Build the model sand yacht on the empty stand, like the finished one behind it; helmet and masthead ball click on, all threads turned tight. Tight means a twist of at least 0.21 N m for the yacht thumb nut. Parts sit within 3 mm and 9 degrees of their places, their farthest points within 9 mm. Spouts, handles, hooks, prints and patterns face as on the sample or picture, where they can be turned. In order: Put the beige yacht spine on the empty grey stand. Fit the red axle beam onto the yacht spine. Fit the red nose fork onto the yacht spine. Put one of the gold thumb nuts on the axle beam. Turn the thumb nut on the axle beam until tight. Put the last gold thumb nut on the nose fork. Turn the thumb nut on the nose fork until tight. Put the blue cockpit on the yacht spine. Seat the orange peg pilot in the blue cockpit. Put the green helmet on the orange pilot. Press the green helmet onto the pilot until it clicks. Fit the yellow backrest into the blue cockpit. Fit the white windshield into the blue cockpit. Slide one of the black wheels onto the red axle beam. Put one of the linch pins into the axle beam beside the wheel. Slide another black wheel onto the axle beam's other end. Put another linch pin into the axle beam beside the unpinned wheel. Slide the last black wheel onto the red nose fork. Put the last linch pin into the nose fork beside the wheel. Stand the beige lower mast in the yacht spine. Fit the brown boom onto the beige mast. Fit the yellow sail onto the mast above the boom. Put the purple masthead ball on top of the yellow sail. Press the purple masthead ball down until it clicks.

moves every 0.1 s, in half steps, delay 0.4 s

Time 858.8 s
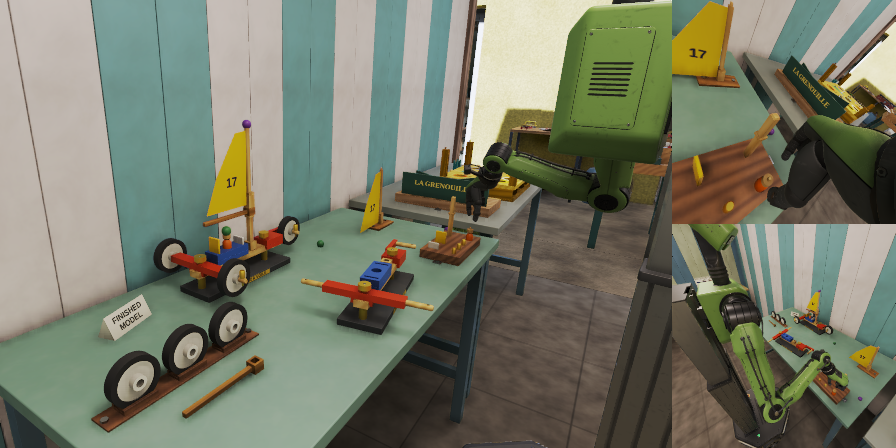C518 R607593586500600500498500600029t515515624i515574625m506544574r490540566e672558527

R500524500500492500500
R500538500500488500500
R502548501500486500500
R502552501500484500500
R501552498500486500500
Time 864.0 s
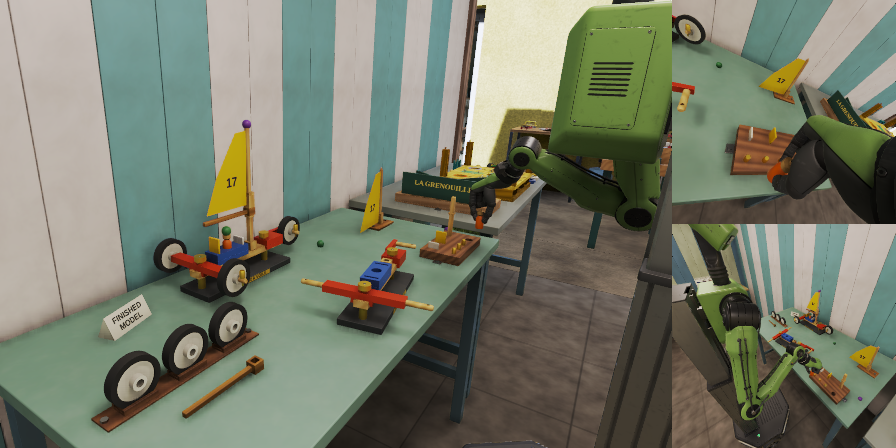C518 R601585552500600498453502588008t515531624i516562625m506545563r490543556e677562504

B497500516
B495500530
R498500499 B493500542
B491500552
R498500499 B489499561
B488499568
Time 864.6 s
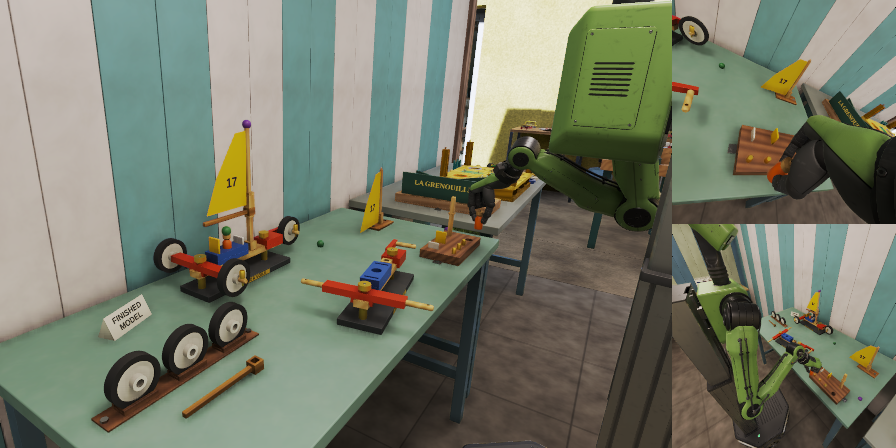C518 R600586551500600498451502587008t515531624i516562625m506545563r490543556e677562504

B487499574
R499500499 B487499577
B486499580
B486499580
B486499578
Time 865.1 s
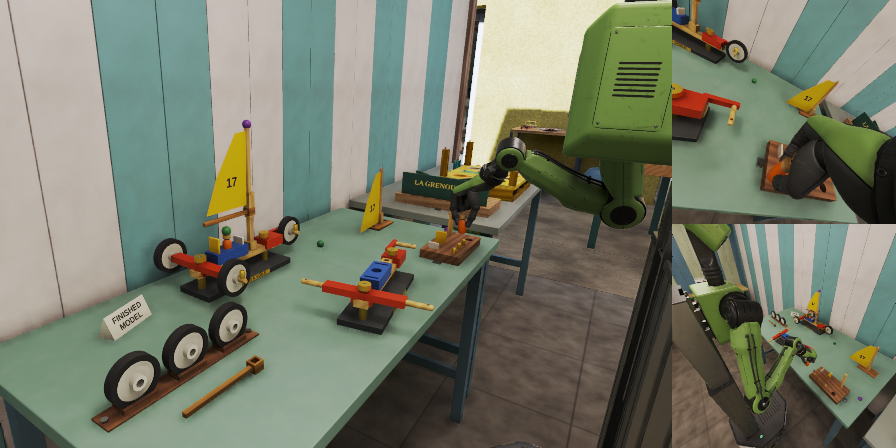C518 R584586540501600498435502576008t515531624i516562625m506545563r490543556e669563510

B487499574
B488499568
B490499560
B491499551
R500500500 B493499541
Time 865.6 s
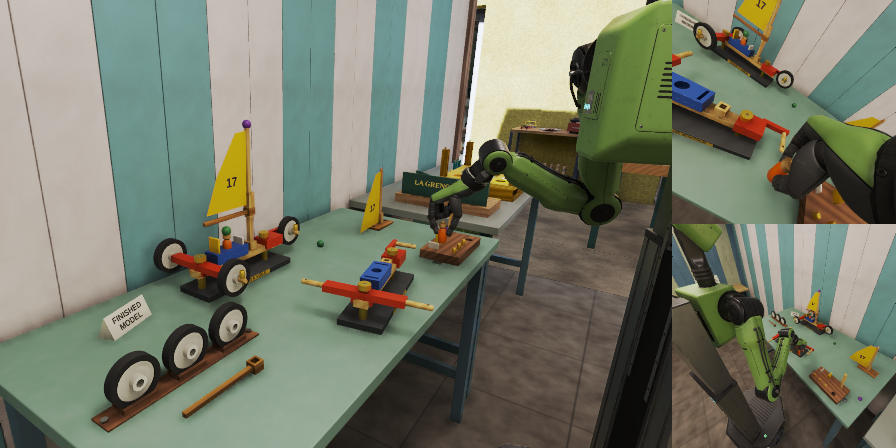C518 R567586519502600498416502554008t515531624i516562625m506545563r490543556e656563514

B495500530
B497500518
R500500500
R502500501
hold
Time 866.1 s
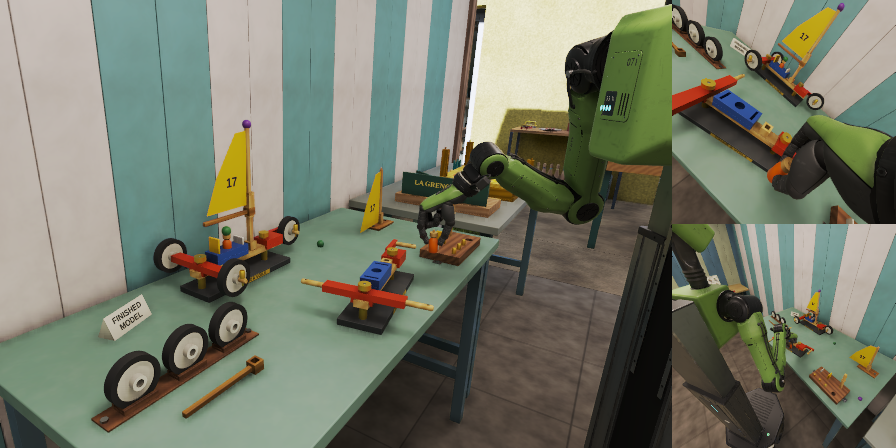C518 R558586501502600498406502535008t515531624i516562625m506545563r490543556e646563515

hold
hold
R481500493500496500500
R460498485501492502500
R436496475501486502500
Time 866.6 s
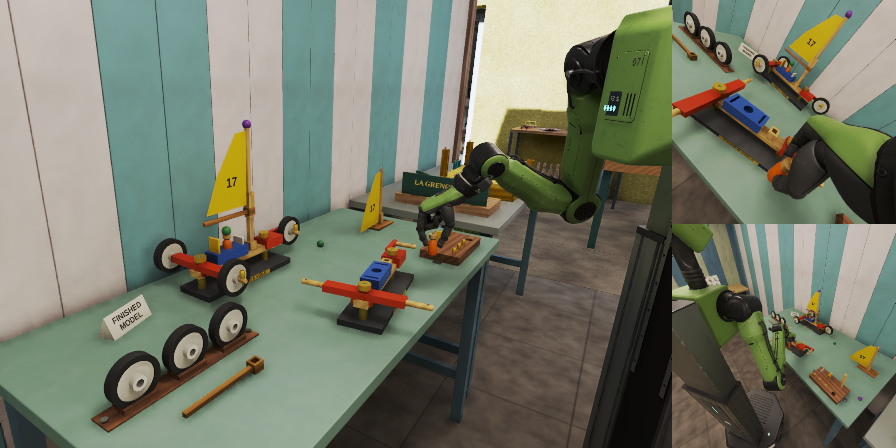C518 R557586499502600499405502532008t515531624i516562625m506545563r490543556e645562516

R419492465503482503500
R408490456501476504500
R404488449502474506500
R412494449502474506500
R425500451502478506500
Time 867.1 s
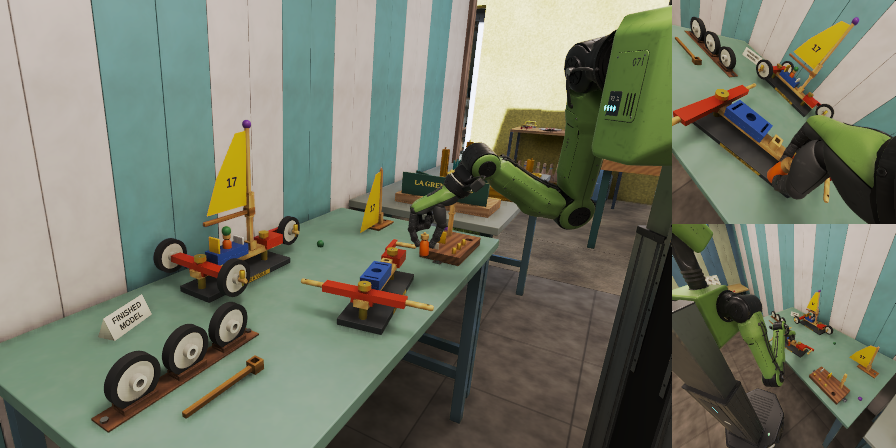C518 R550585496501600499404501527008t515531624i516562625m506545563r490543556e638566510

R452514464499484504500
R475522478499492502500
R491516492501496502500
hold
R502502499
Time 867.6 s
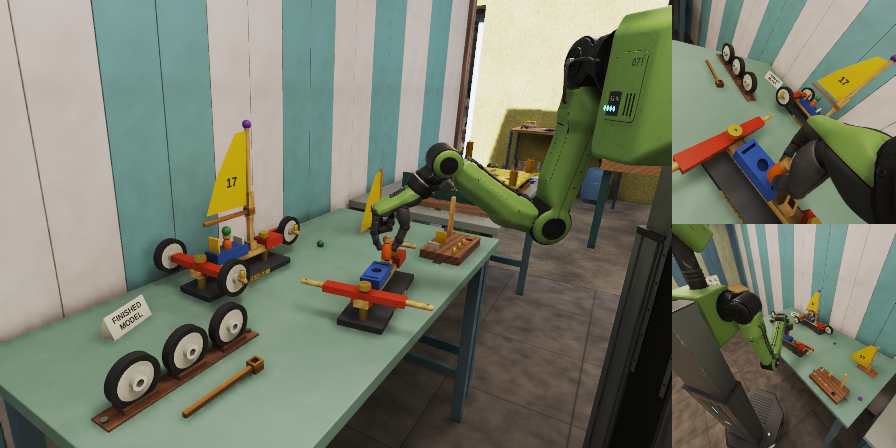C518 R526584484497600501400497505008t515531624i516562625m506545563r490543556e617569493

hold
hold
R499504498
R499508498
R502512499
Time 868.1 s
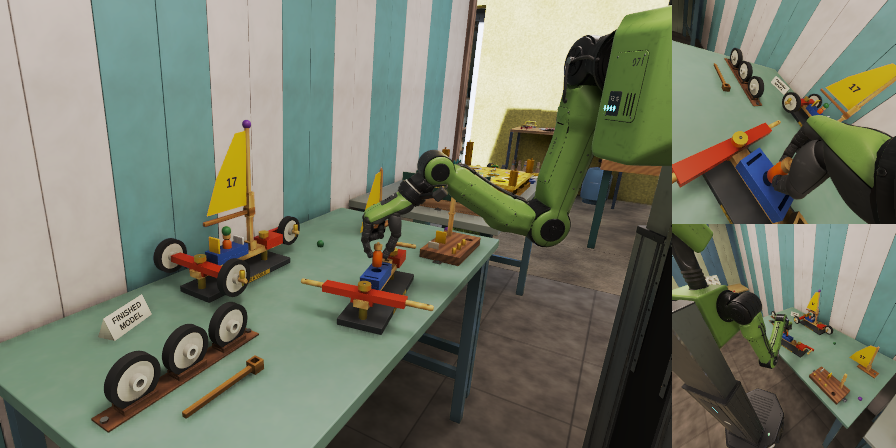C518 R523587481496600501400496501008t515531624i516562625m506545563r490543556e616569490

R502510499
R500510500500500500500
R500510500
R500510500
R499510498
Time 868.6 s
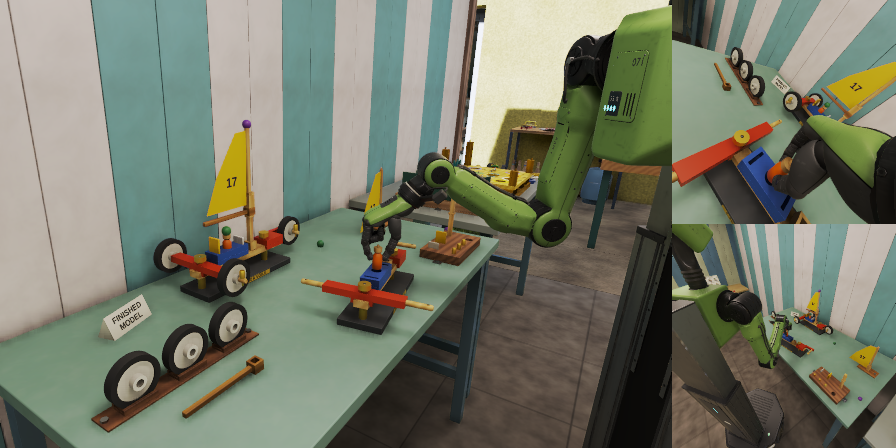C518 R523588481496600501400496501008t515531624i516562625m506545563r490543556e616569490

R499510498
R500510500
R500510500
R500510500
hold
